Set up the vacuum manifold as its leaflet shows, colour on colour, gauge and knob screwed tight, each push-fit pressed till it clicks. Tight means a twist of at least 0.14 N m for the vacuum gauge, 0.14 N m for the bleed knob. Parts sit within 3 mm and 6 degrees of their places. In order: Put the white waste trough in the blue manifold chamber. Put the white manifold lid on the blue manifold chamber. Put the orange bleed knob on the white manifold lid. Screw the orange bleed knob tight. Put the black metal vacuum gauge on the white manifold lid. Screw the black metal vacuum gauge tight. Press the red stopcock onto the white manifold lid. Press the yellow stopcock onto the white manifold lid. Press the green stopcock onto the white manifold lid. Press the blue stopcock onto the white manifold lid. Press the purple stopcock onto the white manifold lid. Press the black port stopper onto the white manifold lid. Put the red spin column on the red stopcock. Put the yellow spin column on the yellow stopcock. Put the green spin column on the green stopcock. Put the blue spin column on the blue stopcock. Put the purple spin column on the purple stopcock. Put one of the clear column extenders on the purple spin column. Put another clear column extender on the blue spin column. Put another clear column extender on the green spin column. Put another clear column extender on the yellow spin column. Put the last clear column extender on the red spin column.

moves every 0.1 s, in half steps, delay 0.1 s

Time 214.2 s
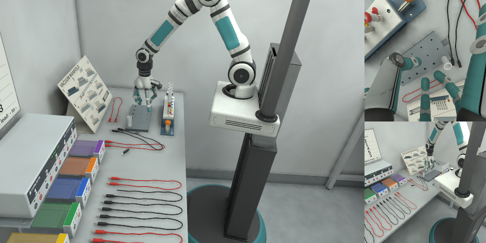C533 R461678559501600500400501499035t500475647i612464630m515521647r485520646l387463629e527539544

R429562466
R445560473
R463556483
R483546493
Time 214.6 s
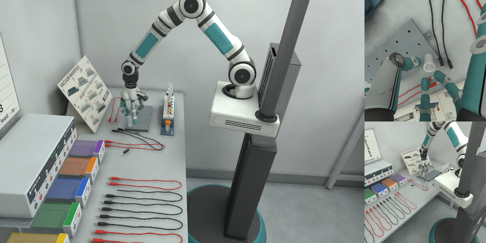C533 R449691553501600500400501499035t500475647i613463629m515521647r485520646l387463629e513551543

R498532499
R502516501
hold
R501498502
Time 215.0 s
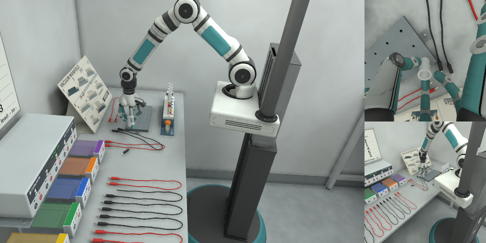C533 R448696553500600500400500499035t500475647i613463629m515521647r485520646l387463629e511554543

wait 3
R503500503t500504500m498497500r502497500
R503504503t500507500m496494500r504494500
Rt500510500m494492500r506492500
Rt500505500m497495500r503496500
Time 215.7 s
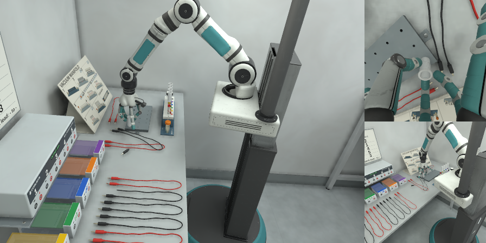C533 R448697553500600500400500499026t500480647i613463629m513518647r488517647l387463629e511554543

R502496501t500505500m497495500r503495500
R502494501t500505497m497496497r503496497
R502486501t500515491i496501504m492489492r508489492l503501502
R505474504t500523485i494502505m488483487r512483487l506502505
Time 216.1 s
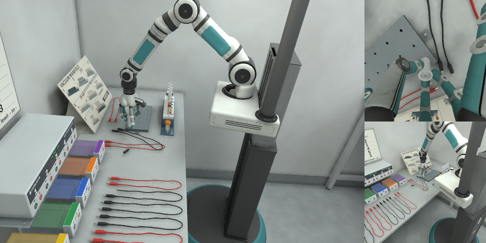C533 R448696553500600500400500499018t500483647i613463629m510514647r490514647l387463629e511553543

R517460507t500523484i494502505m488483487r512483487l506502505
R533450510t500523484i494502505m487483487r513483487l506502505
R552442516t500523484i494502505l506502505
R567440520i494502505m487482487r513482487l506502505
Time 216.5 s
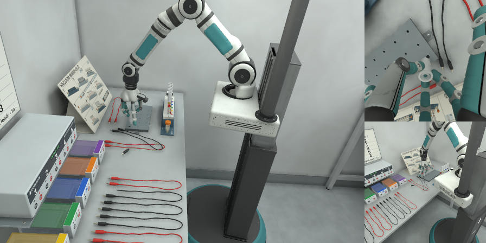C533 R453687554500600500400500499016t500485646i606465635m510514646r491513646l395466635e520545543

R577440523i494502504l506502504
R580440524i495502503l506502504
R580440524
R580440526i495502503m487482486l505502503
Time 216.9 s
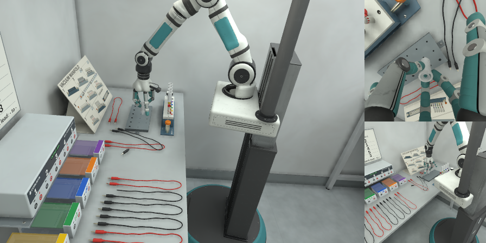C533 R469674559499600500400499499016t500485646i598468640m510514646r490513646l402468641e537533543

R580440526i494502503
R580442524
R580450524i496501502l503501502
R580462524i496501502l503501501
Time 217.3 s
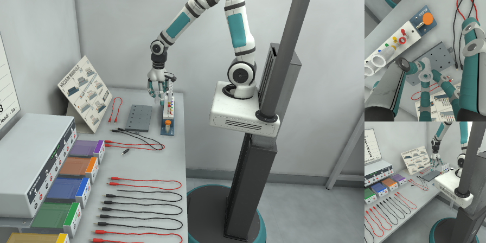C533 R484663564499600500400499499016t500485646i593470643m510514646r490513646l406469643e552527542

R565494520
R544524513
R522534509t500522485r513482486l502501501
R507528504
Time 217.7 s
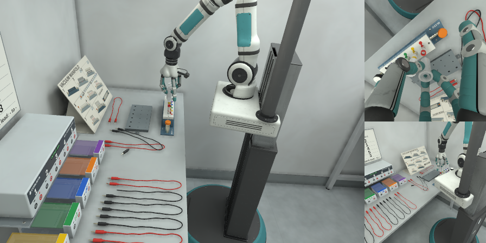C533 R498661568499600500400499499016t500485646i590471645m510514646r490513646l409470644e562524540

R502514501
R502504501
hold
hold
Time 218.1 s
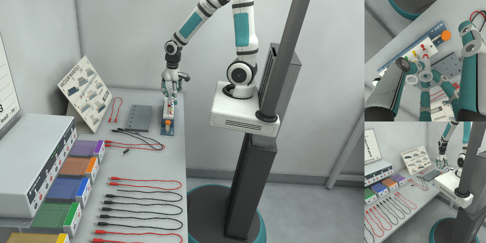C533 R499665568500600500400500499016t500485646i589471645m510514646r490513646l410471645e559525541

R500502500499500502500t500525482m485480484r515480484
R501508498499500504500t500528480m484478482r516478482
R502514499t500528479m484477481r516478481
R502518501
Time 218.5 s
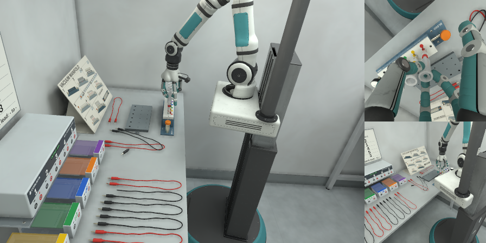C533 R499667568498600500400498499016t500485646i589471645m509514646r491513646l410471645e558525542

R501520502
R502520501
R502522499t500529478m483477480r517477481
R502526499t500530476m483476479r517476480
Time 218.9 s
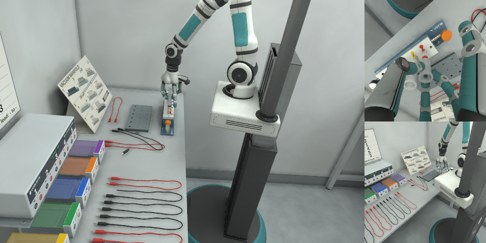C533 R499669568498600500400498499015t500486645i589471645m509514646r491513645l410471645e556526543

R504526501t500531475m482475479r518475479
Rm482475478
hold
hold
R504508499t500517490m490486491r510486491
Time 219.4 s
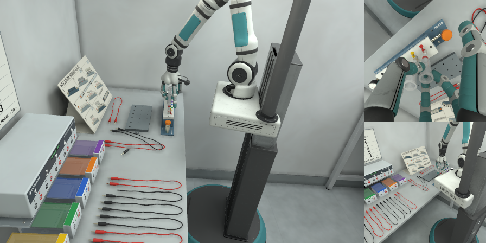C533 R499669568497600500400497499015t500486644i589471645m510514645r491514645l410471645e556526543

R504496499t500499500m500499500r500499500
R502496501m500501500r500500499
Rt500500499r500501500
R502496501t500501499m500501500
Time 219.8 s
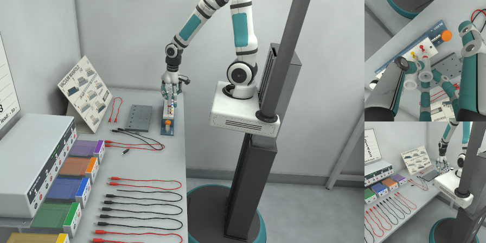C533 R499668568498600500400498499019t500483645i589471645m511515646r490515646l410471645e557526542

R502492501t500500499r500501500
R502480501t500496499i502500499m503503499r497504499l498499499
R502466501t500490500i512496493m506507499r494508499l488496493
R500446500t500489501i515495491m506507500r494507500l485495491
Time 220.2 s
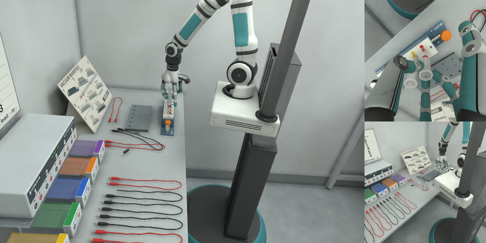C533 R499665568498600500400498499025t500481645i590471645m512517646r488517646l410471645e561525541

R498430501i515495490m504505501l483494488
R481420501t500497501i512496491m501502501r498501501l488496491
R460420500t500500501i509497493l491497493
R444436500i506498495
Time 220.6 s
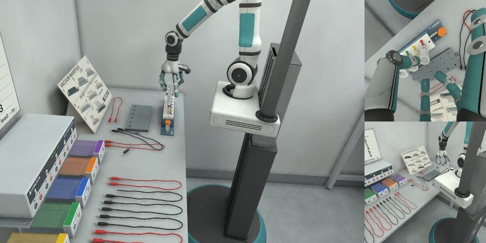C533 R496650568498600500400498499041t500471646i608465634m517523646r483523646l391465633e569523536

R435456501i503499497l497499498
R443474502i501500499
R460482502i503499497
R481490501i503499498
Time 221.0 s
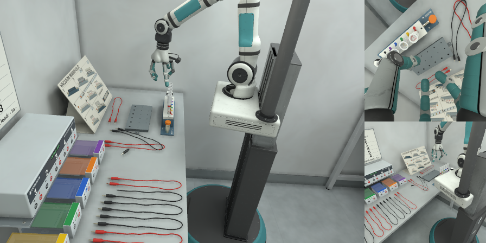C533 R483641568499600500400499499040t500472647i610464632m516523646r483523646l388464630e564524538

Ri503499497l498499498
R502498501
hold
hold
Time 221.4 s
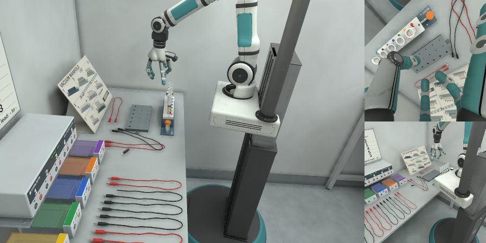C533 R481640568498600500400498499040t500472647i613463629m516523646r483523646l387463629e564524538

hold
hold
hold
hold
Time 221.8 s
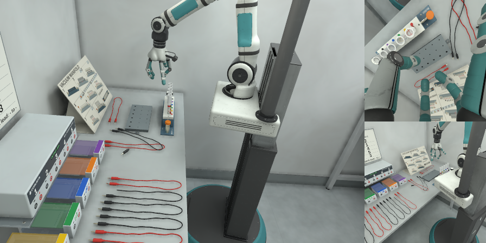C533 R481640568498600500400498499040t500472647i613463629m516523646r483523646l387463629e564524538

hold
hold
hold
hold
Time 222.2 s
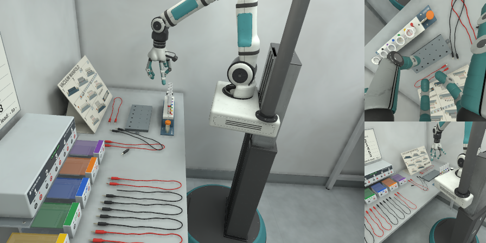C533 R481640568498600500400498499040t500472647i613463629m516523646r483523646l387463629e564524538

done
